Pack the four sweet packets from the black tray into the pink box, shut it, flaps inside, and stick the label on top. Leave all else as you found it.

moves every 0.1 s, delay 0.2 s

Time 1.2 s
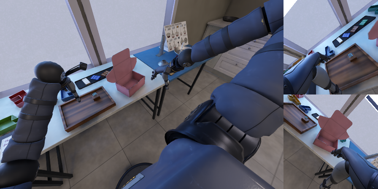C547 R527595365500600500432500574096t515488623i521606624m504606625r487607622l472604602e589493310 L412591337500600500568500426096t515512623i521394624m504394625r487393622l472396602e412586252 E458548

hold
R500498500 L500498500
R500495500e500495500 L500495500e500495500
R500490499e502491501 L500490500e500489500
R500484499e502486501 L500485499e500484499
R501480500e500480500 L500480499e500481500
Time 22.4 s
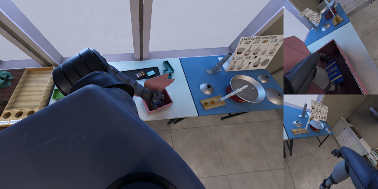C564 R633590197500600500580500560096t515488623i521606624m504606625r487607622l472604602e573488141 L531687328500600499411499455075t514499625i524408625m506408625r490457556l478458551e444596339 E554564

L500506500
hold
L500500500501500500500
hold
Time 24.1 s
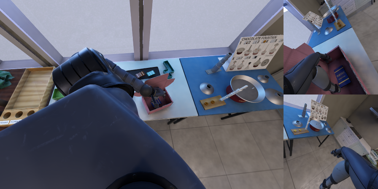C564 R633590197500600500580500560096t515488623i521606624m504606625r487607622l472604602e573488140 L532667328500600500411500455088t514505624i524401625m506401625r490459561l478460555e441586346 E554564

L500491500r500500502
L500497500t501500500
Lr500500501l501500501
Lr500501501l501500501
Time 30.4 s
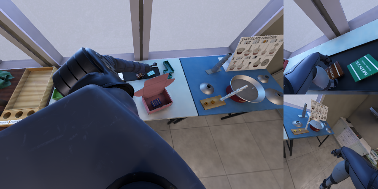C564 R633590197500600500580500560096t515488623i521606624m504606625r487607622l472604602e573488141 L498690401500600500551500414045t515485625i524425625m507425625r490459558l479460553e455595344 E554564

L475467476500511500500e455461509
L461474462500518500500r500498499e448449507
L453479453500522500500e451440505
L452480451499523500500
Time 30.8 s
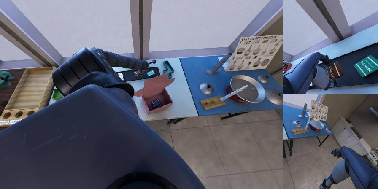C564 R633590197500600500580500560096t515488623i521606624m504606625r487607622l472604602e573488141 L490676394500600501540501408045t515485624i523425625m507425625r490458556l478459551e435578348 E554564

L452480451499523500500
L454480450499523500500
L460482445499525500500
L468484440499527500500
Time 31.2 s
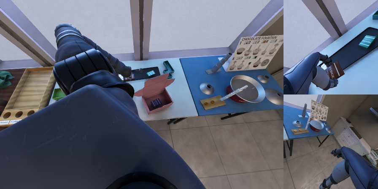C564 R634590197500600500580500560096t515488623i521606624m504606625r487607622l472604602e573488141 L470667373500600501507501400045t515485624i523425625m507425625r490457556l478459551e423552350 E554564

L484489435499528500500
L501493432499528500500
L515497433499527500500
L524499435500527500500
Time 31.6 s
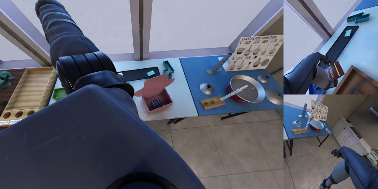C564 R633590197500600500580500560096t515488623i521606624m504606625r487607622l472604602e573488141 L459661346500600500467500406045t515485624i523425625m507425625r490457556l478459551e423545350 E554564

L532500438500527500500
L539500443499526500500
L551500461499523499500
L562500481500519499500
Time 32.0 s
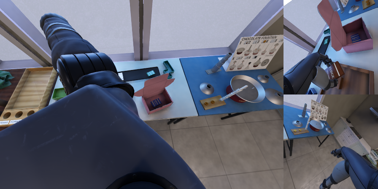C564 R633590197500600500580500560096t515488623i521606624m504606625r487607622l472604602e573488141 L471660318499600500432500426045t515485624i523425625m507425625r490457556l478459551e419558345 E554564

L567500503500514500500t500488498i500506499m499506498
L567500519500509500500e520526505
L566500527500507500500
L564499527499506500500
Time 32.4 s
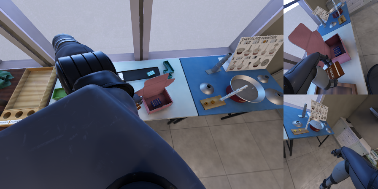C564 R633590197500600500580500560096t515488623i521606624m504606625r487607622l472604602e573488141 L498660313500600500416500446045t515485624i524425625m506425625r490457556l478459551e424572344 E554564

L557498524499505499500
L547498520500504499500
L533499514
L521500509500501500500
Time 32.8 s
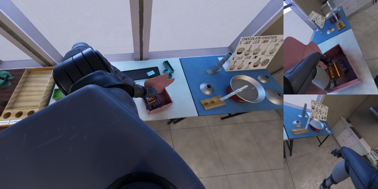C564 R633590197500600500580500560096t515488623i521606624m504606625r487607622l472604602e573488141 L524660324500600499412500453045t515485624i524426625m506426625r490457556l478459551e435582346 E554564

L510500504
hold
L499500500
hold
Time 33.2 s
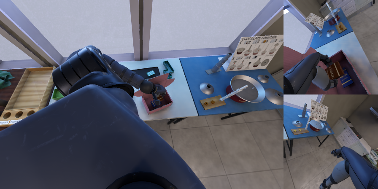C564 R633590197500600500580500560096t515488623i521606624m504606625r487607622l472604602e573488141 L532660327500600499411499455045t515485624i524426625m506426625r490457556l478459551e439584346 E554564

hold
hold
L500506500
L500514499
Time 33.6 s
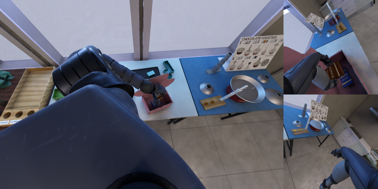C564 R633590197500600500580500560096t515488623i521606624m504606625r487607622l472604602e573488141 L532660328500600499411500455045t515485624i524426625m506426625r490457556l478459551e439584347 E554564

L500524499
L500532499e506515492
L500538499e507517490
L501540499e507519488
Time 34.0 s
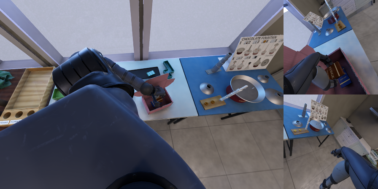C564 R633590197500600500580500560096t515488623i521606624m504606625r487607622l472604602e573488141 L532670327500600499411499455045t515485624i524426625m506426625r490457556l478459551e441589344 E554564

L500535499
L500527499
L500518499
L500512500
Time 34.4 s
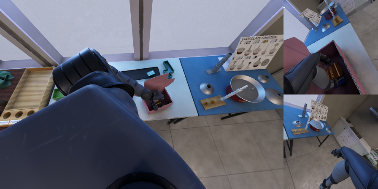C564 R633590197500600500580500560096t515488623i521606624m504606625r487607622l472604602e573488141 L532684327500600499411499455045t515485624i524426625m506426625r490457556l478459551e443595340 E554564

L500506500
hold
hold
Lt500491499i499504499m500504499
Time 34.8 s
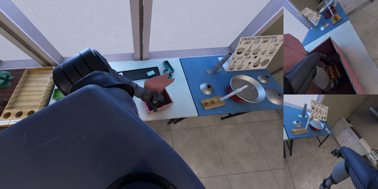C564 R633590197500600500580500560096t515488623i521606624m504606625r487607622l472604602e573488141 L532689327500600499411500455045t515486624i524426625m506426625r490457556l478459551e444598338 E554564

L500498501t500497500i500501500m500501500
L500491501t500501500i500499500m500499500
L500482501t500502500i500498500m500498500
L500470501t500503500i500497500m500497500
L500460500t500504500i500496500m500496500
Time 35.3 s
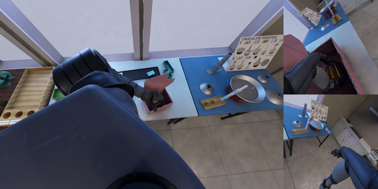C564 R633590197500600500580500560096t515488623i521606624m504606625r487607622l472604602e573488141 L532686327500600499411500454048t515487624i524424625m506424625r490457556l478459551e444597338 E554564

L499455500t500504500i500493500m500493500r500502504l500501504e494476516
L495457499t500501500l500501503e492475515
L478466492500499500500r500502507l501502506e482475509
L458477483500497500500r500500504l500500503e471473502
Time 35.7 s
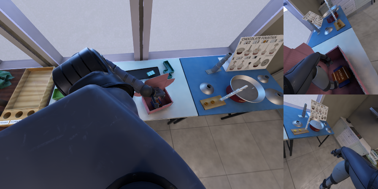C564 R633590197500600500580500560096t515488623i521606624m504606625r487607622l472604602e573488140 L531667327500600500411500454059t515491624i524417625m506417625r490459559l478459553e440587345 E554564

L442489477500495500500r500500504l500500503e467471497
L434497473500495500500r500500502l500500502e468471495
L432500471500495500500r500500502e472472495
L432501475500493500500r500500502
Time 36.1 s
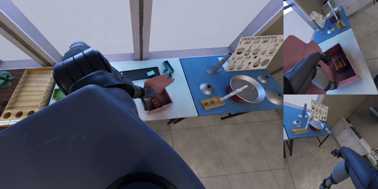C564 R633590197500600500580500560096t515488623i521606624m504606625r487607622l472604602e573488141 L509660318500600500414500449059t515490624i524416625m506416625r490459564l478460557e427574344 E554564

L431501488500488501500l501500501
L432501505500483501500r500501501
L441501529499477500500
L454501550499473500500
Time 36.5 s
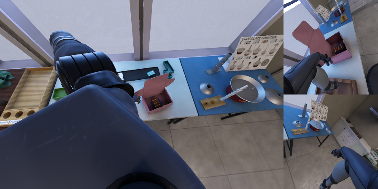C564 R633590197500600500580500560096t515488623i521606624m504606625r487607622l472604602e573488141 L482660311500600500422500438059t515491624i524416625m506416625r490459565l479460559e420565343 E554564

L466501563500471501500l500501501
L476502569500470501500
L493504571500470500500
L510507569501471500500
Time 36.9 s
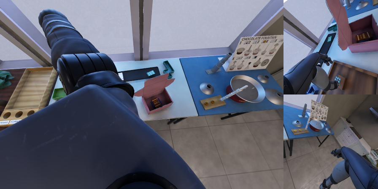C564 R633590197500600500580500560096t515488623i521606624m504606625r487607622l472604602e573488141 L463661333500600499452500412059t515491624i524416625m506416625r490460566l479461559e421550348 E554564

L530510562501474501500
L545513554500478501500
L554515548500482500500
L557515545500483500500e518560495
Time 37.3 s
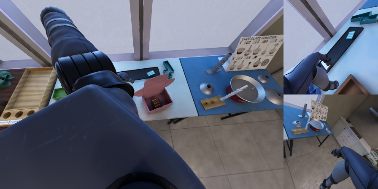C564 R633590197500600500580500560096t515488623i521606624m504606625r487607622l472604602e573488141 L472665364500600500495500400059t515490624i524416625m506416625r490460566l479461560e423553349 E554564

L557515544500483500500
L558514544501483500500
L557515544501484500500
L555515543501484500500e564545497
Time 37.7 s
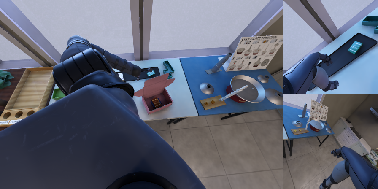C564 R633590197500600500580500560096t515488623i521606624m504606625r487607622l472604602e573488141 L497672384500600500521499402059t515490624i524416625m506416625r490460566l479461560e435580347 E554564

L549513539501485500500
L542511533501487500500
L530508523501491500500
L519505515501495500500
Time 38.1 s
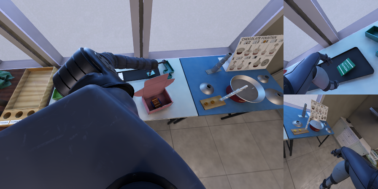C564 R633590197500600500580500560096t515488623i521606624m504606625r487607622l472604602e573488140 L518678401500600499542499409059t515490624i524416625m506416625r490460566l479461560e462595346 E554564

L508503508
L502501503501499500500
L499500500
hold
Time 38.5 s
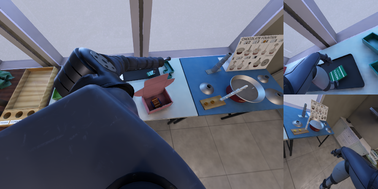C564 R633590197500600500580500560096t515488623i521606624m504606625r487607622l472604602e573488140 L523679406500600499546499411059t515490624i524416625m506416625r490460566l479461560e472597345 E554564

L499501500
L500508500
L500515500
L500522500
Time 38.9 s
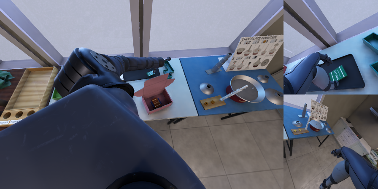C564 R633590197500600500580500560096t515488623i521606624m504606625r487607622l472604602e573488140 L523680406500600500546500411059t515490624i524416625m506416625r490460566l479461560e472597345 E554564

L500525500
L500521500
L500514500
L500507500
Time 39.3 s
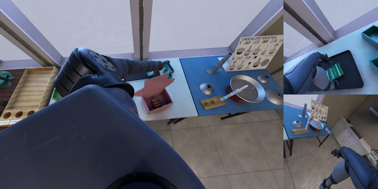C564 R633590197500600500580500560096t515488623i521606624m504606625r487607622l472604602e573488140 L523690406500600499546499411059t515490624i524416625m506416625r490460566l479461560e479600341 E554564

hold
hold
hold
Lt500495500i500504500m500504500
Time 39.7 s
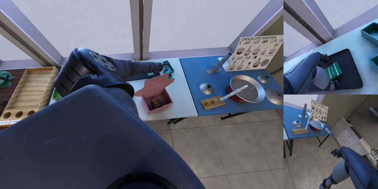C564 R633590197500600500580500560096t515488623i521606624m504606625r487607622l472604602e573488141 L523692406500600500546500411059t515490624i524416625m506416625r490460566l479461560e481601341 E554564

Lt500488500i500512500m500512500
Lt500488500i500512500
Lt500489500i500511500m500511500
Lt501498500i500499500m500498500
Lt501494499i499500499m500499499r500500498l500499498
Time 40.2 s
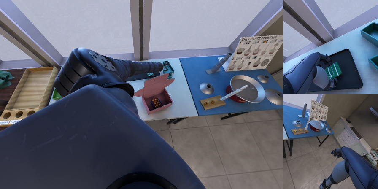C564 R633590197500600500580500560096t515488623i521606624m504606625r487607622l472604602e573488141 L524692406500600500546500411043t515483625i524426626m506425625r490460566l479461560e481601341 E554564

Lt501489498i499501499m500501499r500500497l501500497
Lt501490498i499503499m500503499r500500497l501499497
Lt501489498i500507499m500507499r500500497l501499497
Lr500500497
Lr500500497l500500498
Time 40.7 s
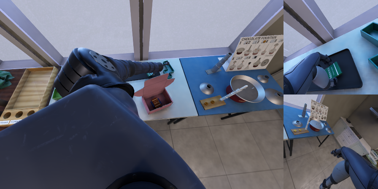C564 R633590197500600500580500560096t515488623i521606624m504606625r487607622l472604602e573488141 L523692406500600500546500411042t515481624i523424625m506424625r490460562l479460556e481601341 E554564

L500499500r500500497l500500498
L500493500
L499483500r500499497l500499498
L495472497500502500500e470490512
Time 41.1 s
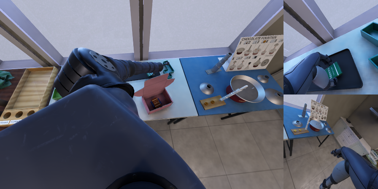C564 R633590197500600500580500560096t515488623i521606624m504606625r487607622l472604602e573488140 L524691406500600500546500411041t515482624i524425625m506425625r490460559l479460554e481601341 E554564

L488465491500504500500e457486514
L471471478500508500500t500489499r499499499l500499498e440483511
L457479466500512500500e429477506
L448484459500515500500e428468504
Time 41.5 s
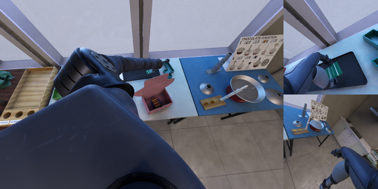C564 R633590197500600500580500560096t515488623i521606624m504606625r487607622l472604602e573488141 L517678401500600501541500409041t515482624i524425625m506425625r490459557l478459552e461595346 E554564

L446485457499516500500r500498499e434457503
L445486456499517500500e444449503
L445485455499517500500e455442504
L446485455499517500500
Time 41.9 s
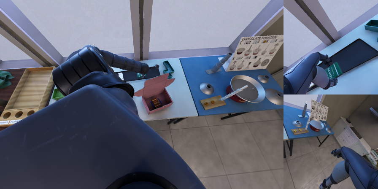C564 R633590197500600500580500560096t515488623i521606624m504606625r487607622l472604602e573488141 L495671383500600501518501402041t515482625i524426625m506425625r490457556l478458551e433578347 E554564

L446486456499516500500
L447486454499517500500
L450486451499519500500
L464488444499522500500
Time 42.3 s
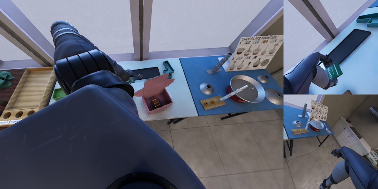C564 R633590197500600500580500560096t515488623i521606624m504606625r487607622l472604602e573488141 L472665363500600501493501400041t515482625i524426625m506425625r490457556l478458550e423553349 E554564

L480491437499526500500
L499495433500528500500
L515498433500529500500
L528500436500529500500
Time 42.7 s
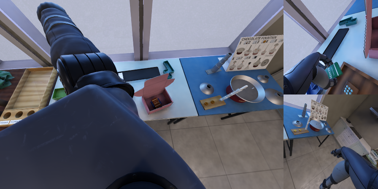C564 R633590197500600500580500560096t515488623i521606624m504606625r487607622l472604602e573488140 L462661336500600500457500410041t515482625i524426625m506425625r490457556l478458550e422547349 E554564

L536500442500528500500
L549500458499525500500
L562500478499521500500
L568500501500515500500
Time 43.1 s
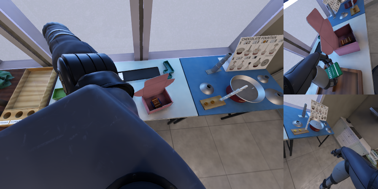C564 R633590197500600500580500560096t515488623i521606624m504606625r487607622l472604602e573488141 L475661314500600500427500431041t515482625i524426625m506425625r490457556l478458550e419558345 E554564

L568500518500510500500e519528504
L567500526499507500500e525526507
L565499527500506499500e528527506
L558498524500505499500e528524505
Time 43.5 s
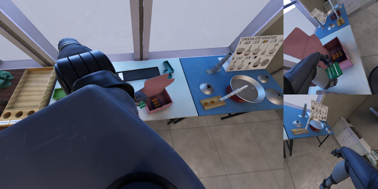C564 R633590197500600500580500560096t515488623i521606624m504606625r487607622l472604602e573488141 L507661317499600500414499449041t515482625i524426625m506425625r490457556l478458550e426575344 E554564

L548499521500504500500e527520505
L535499515e521513504
L523499510500501499500
L511500505500501499500
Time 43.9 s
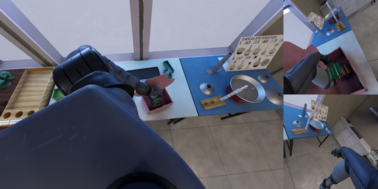C564 R633590197500600500580500560096t515488623i521606624m504606625r487607622l472604602e573488141 L529660326499600500411499454041t515482625i524426625m506425625r490457556l478458550e437584346 E554564

hold
hold
hold
hold
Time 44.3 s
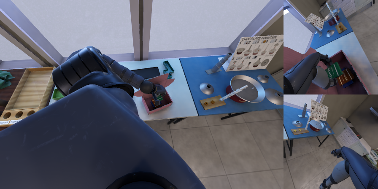C564 R633590197500600500580500560096t515488623i521606624m504606625r487607622l472604602e573488140 L532661328500600500411500455041t515482625i524426625m506425625r490457556l478458550e439585346 E554564

L500508500
L501518500
L500531499
L500540498
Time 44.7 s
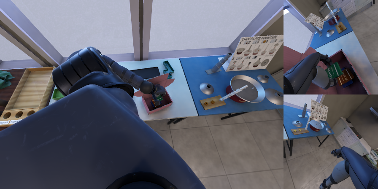C564 R633590197500600500580500560096t515488623i521606624m504606625r487607622l472604602e573488141 L532664328500600500411500455041t515482625i524426625m506425625r490457556l478458550e439587345 E554564

L500541498
L500536499
L500527499
L500517499
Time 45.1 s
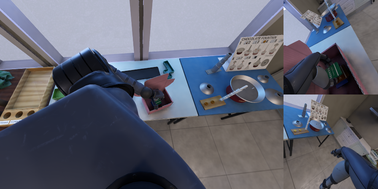C564 R633590197500600500580500560096t515488623i521606624m504606625r487607622l472604602e573488140 L532681327500600500411500455041t515482625i524426625m506425625r490457556l478458550e442595339 E554564

L500508500
hold
hold
Lt501491499i500504500m500504499
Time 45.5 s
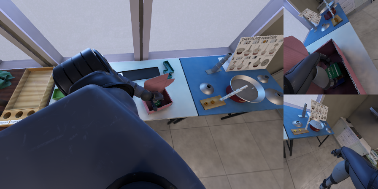C564 R633590197500600500580500560096t515488623i521606624m504606625r487607622l472604602e573488141 L532686327500600500411500455041t515482625i524426625m506425625r490457556l478458550e443598337 E554564

L500498501t500497500i500501500m500501500
L500492501t500501500i500499500m500499500e500494507
L500483501t500502500i500498500m500498500
L499471501t500503500i500497500m500497500
L499461501t500504500i500496500m500496500
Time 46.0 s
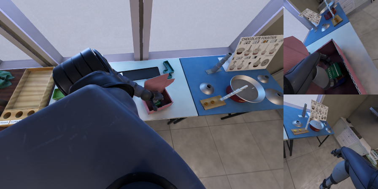C564 R633590197500600500580500560096t515488623i521606624m504606625r487607622l472604602e573488141 L532683327500600500411500455044t515483625i524424625m507424625r490457556l478458550e442595339 E554564

L497456500t500505500i500496500m500495500r500502504l500501504
L491458497500499500500t500503500i500497500r500501503l500501503
L472471489500496500500i500498500r500502507l501502506
L451486480500493501500r500501504l500500503e471475499
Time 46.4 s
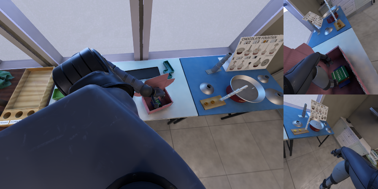C564 R633590197500600500580500560096t515488623i521606624m504606625r487607622l472604602e573488141 L531666327500600500411500455053t514488625i524420625m507419625r490458558l478459552e438586344 E554564

L438495474500491500500r500500504l500500503e468474496
L434499473500490500500r500500502l500500502
L433501474500489500500r500500502
L433501478500487500500r500500502
